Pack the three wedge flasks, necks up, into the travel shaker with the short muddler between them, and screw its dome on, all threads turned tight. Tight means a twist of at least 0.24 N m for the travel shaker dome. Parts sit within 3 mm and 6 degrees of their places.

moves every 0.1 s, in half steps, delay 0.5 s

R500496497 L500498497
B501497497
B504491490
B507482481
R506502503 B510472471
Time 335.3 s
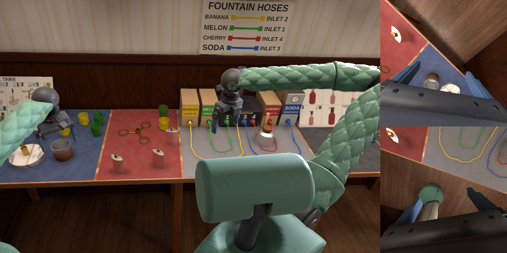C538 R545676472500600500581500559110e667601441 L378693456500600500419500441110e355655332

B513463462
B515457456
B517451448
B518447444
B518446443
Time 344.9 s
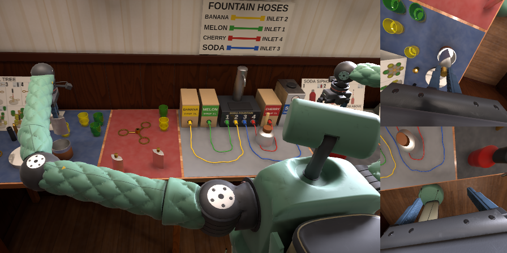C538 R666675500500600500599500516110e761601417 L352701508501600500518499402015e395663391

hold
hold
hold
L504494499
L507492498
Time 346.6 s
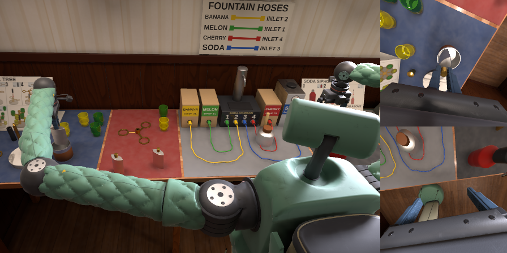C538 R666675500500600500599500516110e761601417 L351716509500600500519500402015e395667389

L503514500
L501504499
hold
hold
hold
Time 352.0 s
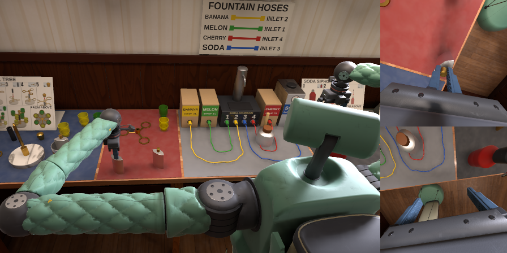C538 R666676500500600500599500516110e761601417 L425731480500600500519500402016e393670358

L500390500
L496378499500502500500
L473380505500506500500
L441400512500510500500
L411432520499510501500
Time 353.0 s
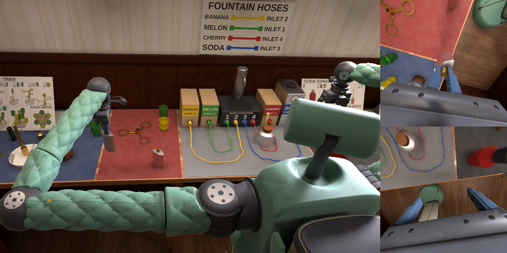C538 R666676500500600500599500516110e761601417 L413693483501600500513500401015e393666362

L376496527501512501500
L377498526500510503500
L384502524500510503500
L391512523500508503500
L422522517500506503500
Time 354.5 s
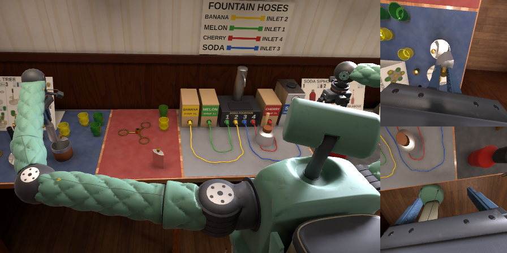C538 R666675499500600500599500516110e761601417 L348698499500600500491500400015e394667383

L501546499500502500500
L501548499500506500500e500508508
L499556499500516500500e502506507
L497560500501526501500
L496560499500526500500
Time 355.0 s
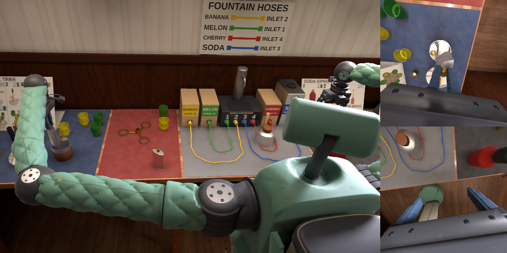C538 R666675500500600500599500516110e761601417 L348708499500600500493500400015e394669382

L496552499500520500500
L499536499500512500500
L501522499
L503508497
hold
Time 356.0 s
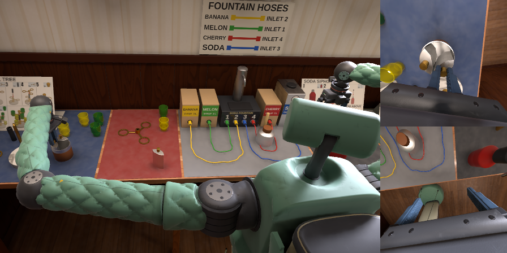C538 R666676499500600500599500516110e761601417 L347730499500600500472500404015e394672382

hold
L504484499
L504468499
L508448497500494500500
L514432497500484500500
L542436497500470500500
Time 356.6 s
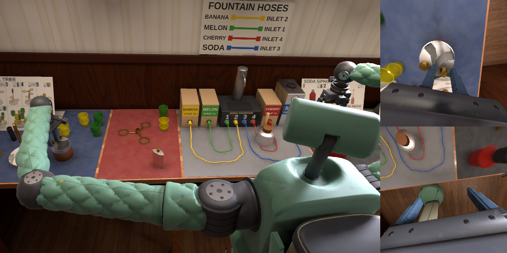C538 R666676500500600500599500516110e761601417 L346731500500600500472500404033e394672382

L585458496499454501500
L614476494499442501500
L626490494500434500500
L624496492501432499500
L617498494501432499500
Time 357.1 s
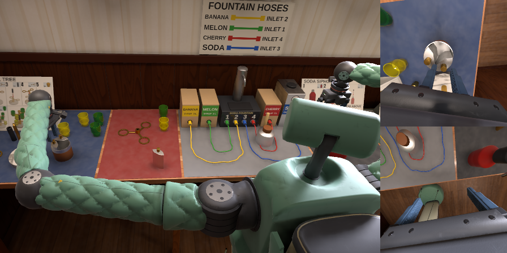C538 R666675500500600500599500516110e761601417 L349720499500600500480500402033e393670380

L616498495500430497500e497496497
L613498495500430497500
L606496494500432500500
L606498494500432500500
L605496496500434497500
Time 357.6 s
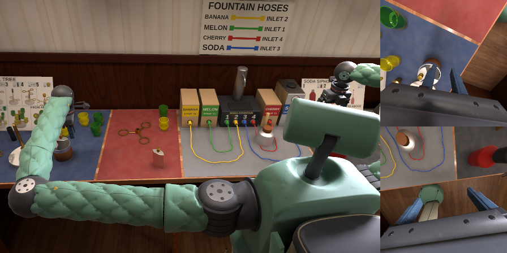C538 R666676500500600500599500516110e761601417 L379716498499600500536500407033e393670372

L606498494500432497500
L609498494500430500500
L609498494500432500500
Re493496510 L610496495500432500500e502498538
L616496495500430497500e504498545
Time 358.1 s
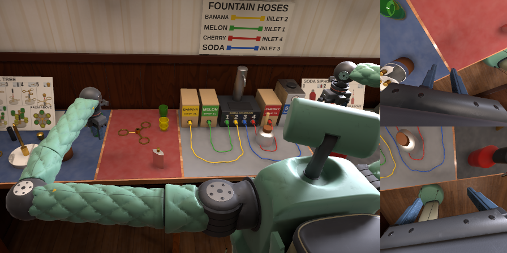C538 R666676500500600500599500516110e761601417 L408716496499600500585501448033e393670371

L623496494501432499500e505504552
L627498492500434500500e505504561
L622498492499442499500
L612498494499450499500
L592506494500460500500
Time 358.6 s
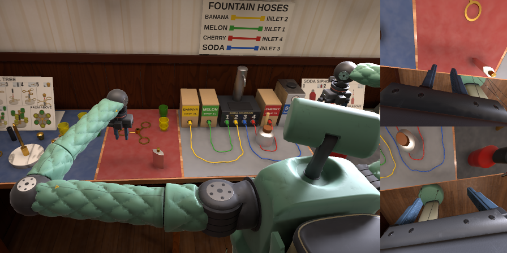C538 R666676500500600500599500516110e761601417 L437716495499600500600501510033e393670378

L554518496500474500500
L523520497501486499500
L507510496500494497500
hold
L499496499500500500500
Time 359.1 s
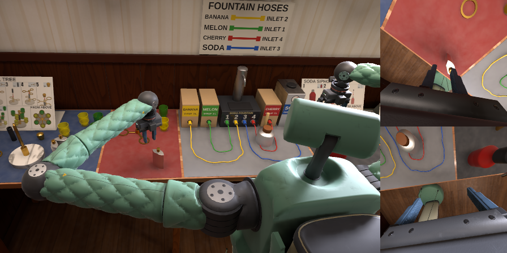C538 R666676500500600500599500516110e761601417 L469716493499600500580501560033e395671393

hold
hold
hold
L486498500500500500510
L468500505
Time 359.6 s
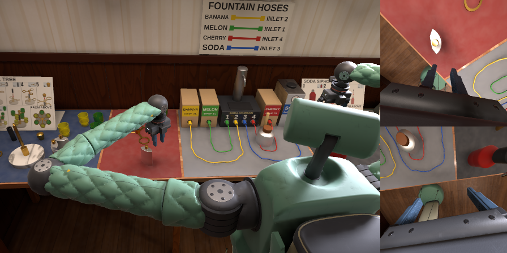C538 R666676499500600500599500516110e761601417 L474720493500600500574500568033e396672394

L445502511
L431502517
L439510514
L458520509e497496492
L476528505
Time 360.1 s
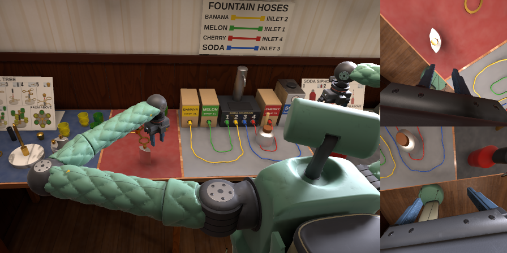C538 R667676500500600500599500516110e761601417 L471720494500600500574500568043e395672393

L493532502
L501534499
L503530497
L501516496
hold
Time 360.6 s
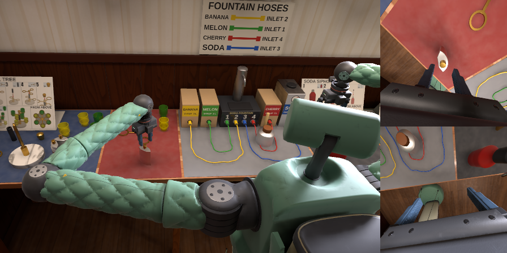C538 R666676500500600500599500516110e761601417 L457724497500600500574500568043e394672388

hold
hold
L501496499501500501460
L501498499501500501460
L501498499500500500460
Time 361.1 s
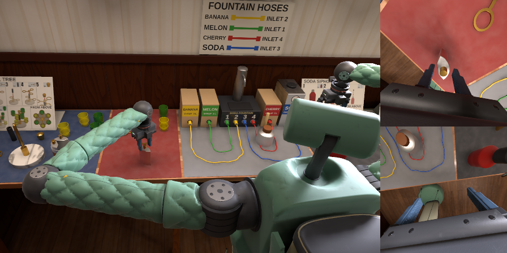C538 R666676500500600500599500516110e761601417 L457731497500600500574500568043e394673387

L501496499500500500473
L501496499500500500500
hold
L501488499
L501472499
L501446499
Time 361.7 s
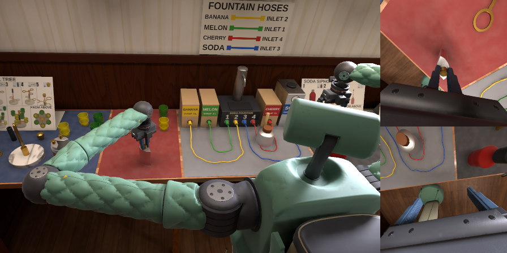C538 R666676500500600500599500516110e761601417 L457731497500600500574500568016e394673387

L501420499
L501398499500504500500
L499386499500510500500
L480386497500520500500
L452396498500536500500e500476497
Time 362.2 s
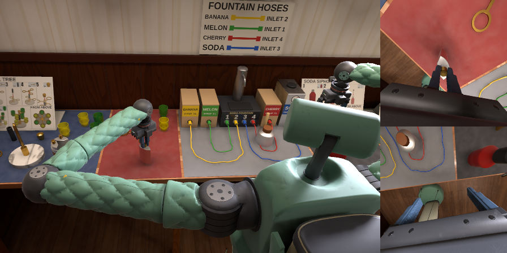C538 R666676500500600500599500516110e761601417 L457725497500600500574500568015e394672388

L424422498500546500500e498482487
L401456499499550501500e497492477
L384482499499552501500
L377492500500552500500
L378496502500552500500
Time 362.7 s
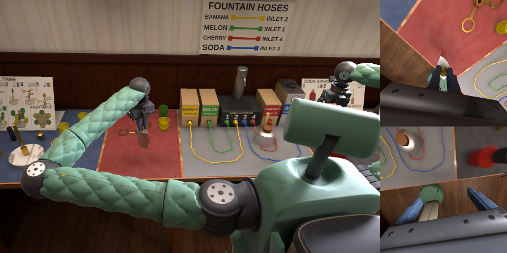C538 R666676500500600500599500516110e761601417 L452697497500600500584500554015e394666387

L378496499501554501500
L381498499501556501500
L383498500501554501500
L380496500500552503500
L380496500500550503500e502496513
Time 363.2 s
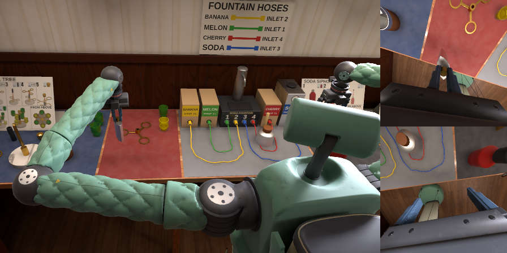C538 R666676500500600500599500516110e761601417 L421691498501600499600500509015e393666379

L380496500500550503500e503492517
L381496502501546501500
L385500500501540501500
L400510500500534503500
L431522500500528503500
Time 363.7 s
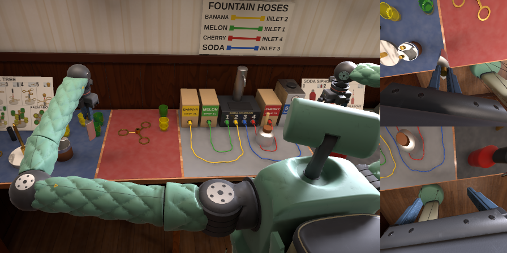C538 R666675500500600500599500516110e761601417 L388691499500600500592500460015e393666376

L465530499500518503500
L490524499501508501500
hold
hold
L503496500
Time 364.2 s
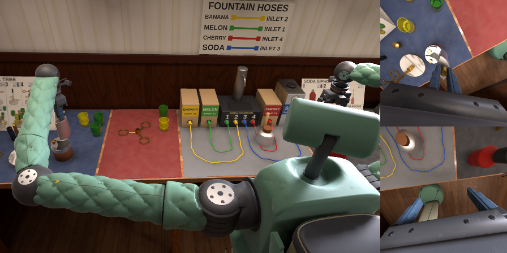C538 R666675500500600500599500516110e761601417 L360694500500600500572500431015e393666381

hold
hold
L501512499500498500500
L501526499500496500500
L501530499499496499500
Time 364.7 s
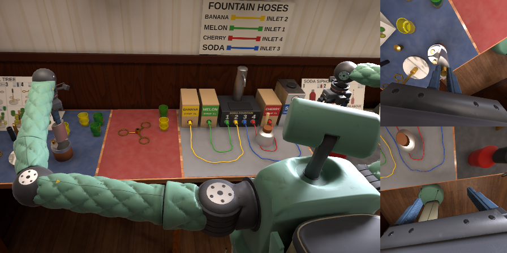C538 R666676499500600500599500516110e761601417 L358698500500600500570500428015e393667380

L501526499
L500520500
L499512499
L499510499
L499512499
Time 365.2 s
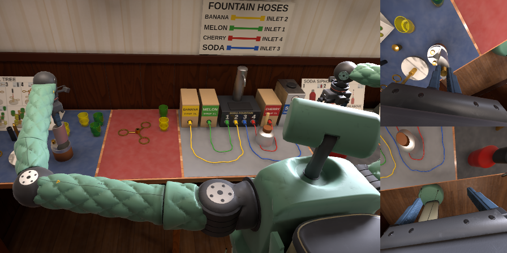C538 R666675500500600500599500516110e761601417 L358703500501600500571499430015e393668380

L500514500
L501516499
L503524497
L503534497
L504544499
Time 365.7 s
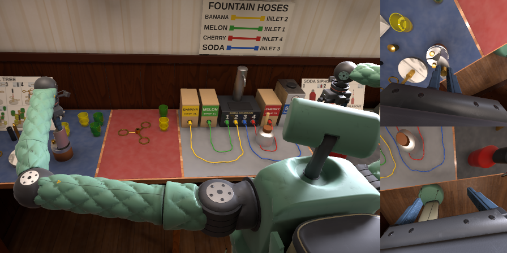C538 R666676500500600500599500516110e761601417 L357709501501600500571499430015e393669380

L504550499
L503550497
L503544497
L504532499
L504520499
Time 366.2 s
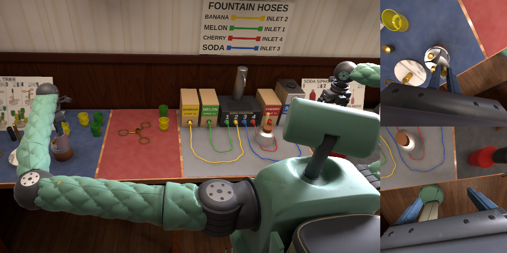C538 R666676500500600500599500516110e761601417 L357718501501600499571499430015e393671380

hold
L503498497
hold
hold
L503498497500500500518
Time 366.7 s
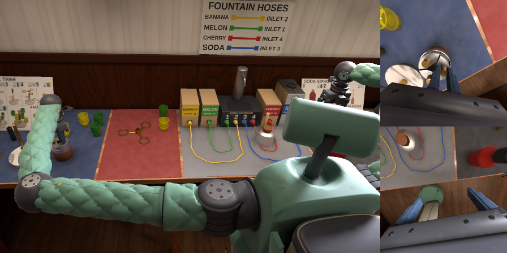C538 R666675500500600500599500516110e761601417 L357730501501600500571499430015e393673379

hold
hold
hold
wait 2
L503484500e502494510
L503468500
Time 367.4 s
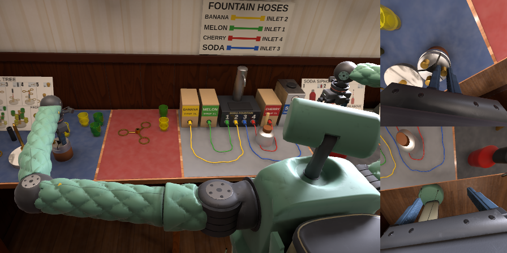C538 R666676500500600500599500516110e761601417 L357730500501600500571500430033e393673379

L501448499
L503432497500498500500
L517418503500496500500
L541408509500494500500
L572422517500494500500
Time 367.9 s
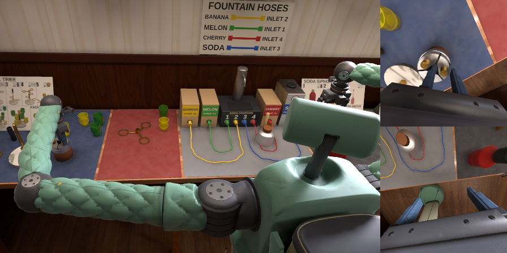C538 R666675500500600500599500516110e761601417 L357728501501600500571499430033e393672379

L601458525500492500500
L618486531500492500500
L624496531500492500500e502498530
L625498532500492500500e502498533
L625496532500492500500e505500541
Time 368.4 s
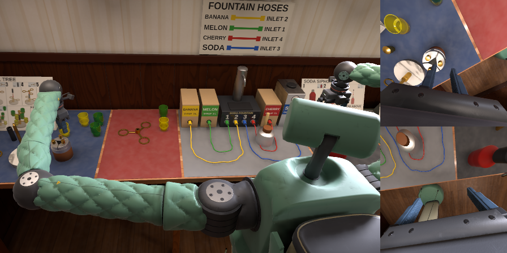C538 R666675500500600500599500516110e761601417 L366708503501600500574499433033e393669380

L624498531500492500500e506504548
L624496531500492500500e508502552
L621498531500492497500e511506558
L624498531500490497500e512504565
L624498531500490500500e515502570
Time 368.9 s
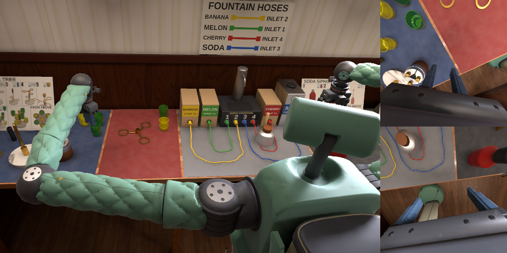C538 R666676500500600500599500516110e761601417 L398707511500600500579500438033e394669385

L622496532500490500500
L625496532500490500500
L624496531500490500500
L621498528501490499500
L622498529501490499500e532498587
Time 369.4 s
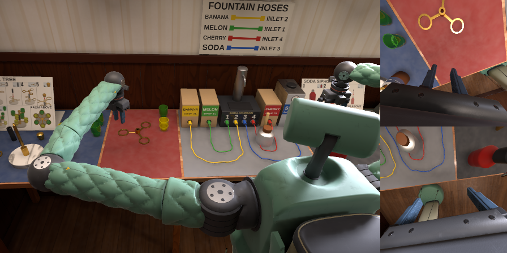C538 R666676500500600500599500516110e761601417 L431707519500600500584500446033e397669399

L621496531500488500500
L622496532500488500500
L621498531500490500500
L619498529500490500500
L622498529501488499500e558498595
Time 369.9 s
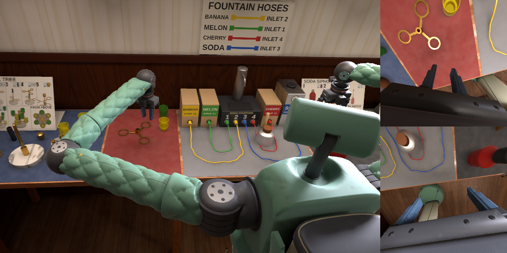C538 R666676500500600500599500516110e761601417 L465707528500600500589500454033e403670419

L619498529501488499500
L619496529501490499500
L621496531500490500500
L618498531500490500500
L618498531501490499500
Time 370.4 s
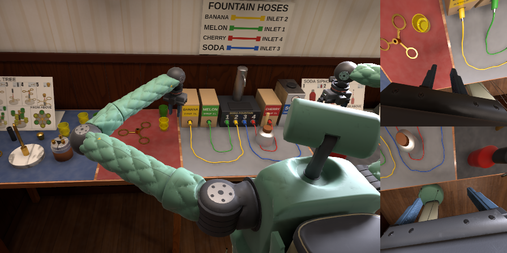C538 R667676500500600500599500516110e761601417 L498707537500600500593500464033e416669442

L618498528501490499500
L618498528500490500500
L618498528500490500500e596494576
L621498531501490499500
L618496531501490499500
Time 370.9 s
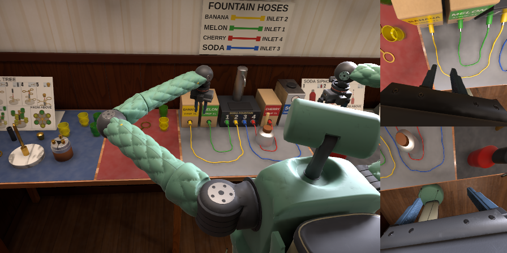C538 R667676500500600500599500516110e761602417 L532707545500600500596500474033e436669465

L619498529501492499500
L619496529501492499500
L619496529500492500500
L621496531501492501500
L619498529503492500500
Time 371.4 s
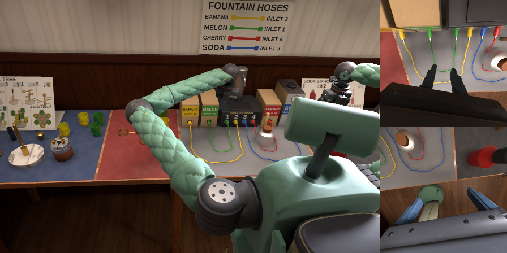C538 R667676500500600500599500516110e761601417 L565708554500600499599500483033e461668483

L619498529501492499500
L615498531501494499500
L609506528503494500500
L597522524503494500500
L565532516501496499500
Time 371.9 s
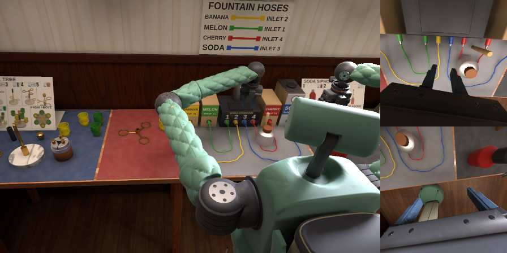C538 R667676500500600500599500516110e761600417 L598708562499600499600501491033e491666496

L533536507501498499500
L507528501501498499500
L496512499
hold
hold
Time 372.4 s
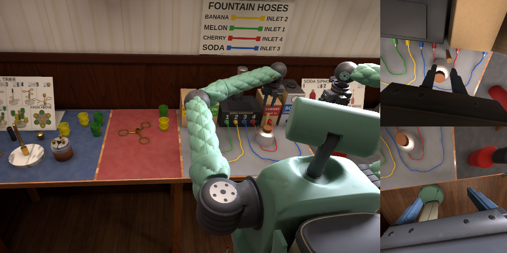C538 R667676500500600500599500516110e760600417 L626712569499600499600501496033e519667501

hold
L500496497
hold
L494496497
L493496496
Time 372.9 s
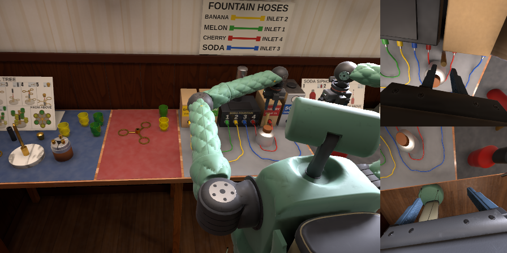C538 R667676500500600500599500516110e760600417 L627716569500600500600500497033e520669501

hold
hold
hold
L499508499500500500510
L499522501
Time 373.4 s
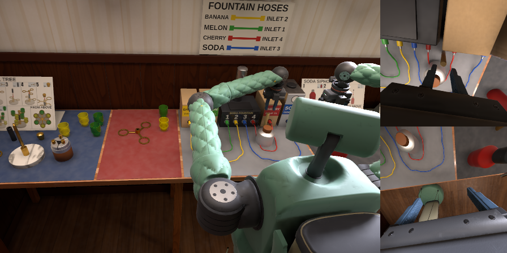C538 R667676500500600500599500516110e760600417 L626716569500600500600500497033e519669501

L499530501
L500530500
L499528499
L497524497
L497510497
hold
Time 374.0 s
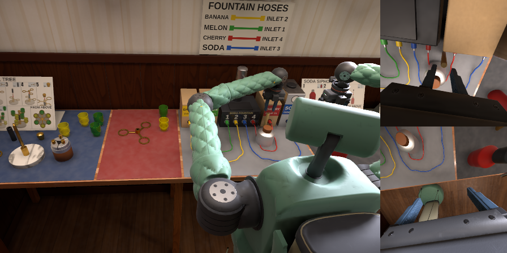C538 R667676500500600500599500516110e760600417 L626720570500600500600500497044e520671501

hold
L500498497501500499460
L500498497501500499460
L497496497500500500460
L497496497500500500462
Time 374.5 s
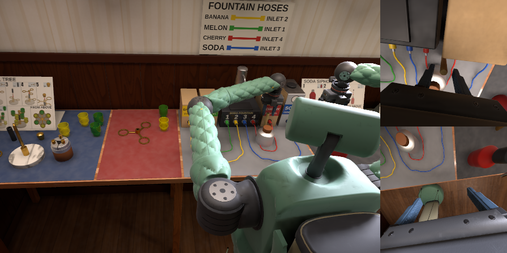C538 R667676500500600500599500516110e760600417 L626726570500600500600500497043e520674501

hold
hold
L497486497
L497470497
L500444497
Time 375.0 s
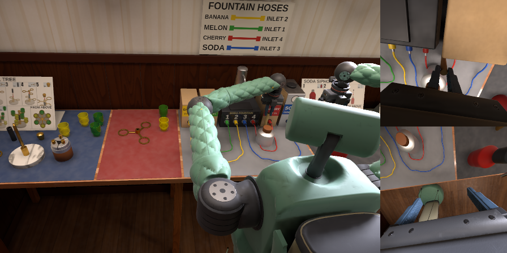C538 R667676500500600500599500516110e760600417 L627726570500600500600500497016e519674501

L500414497
L496392496
L491380494
L473382491
L442396483
L411428475
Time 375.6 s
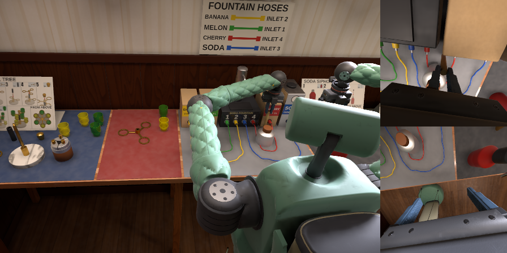C538 R667676500500600500599500516110e760600417 L627718570500600500600500497016e520668501

L386460471
L376486467499500501500
L378496465
L379498466e400486468
L378498465e395484459
